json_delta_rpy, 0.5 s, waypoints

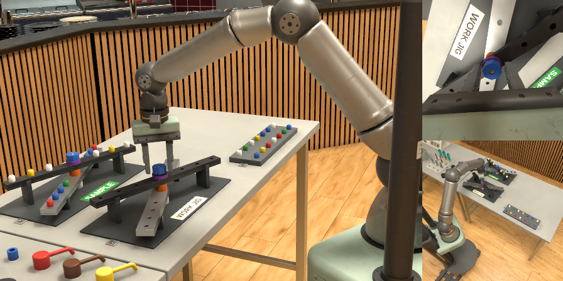R 507 325 902, 0 0 -100, 41 91 0, 44. Base. Camera -646 965 1422, 78 -54 -33, -58 -81 -4

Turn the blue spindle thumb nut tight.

{"arm": {"rotation": {"roll": 0.0, "pitch": -0.1, "yaw": 57.2}}, "base": {"forward": 0.1, "left": 0.0, "turn_left": 0.0}}
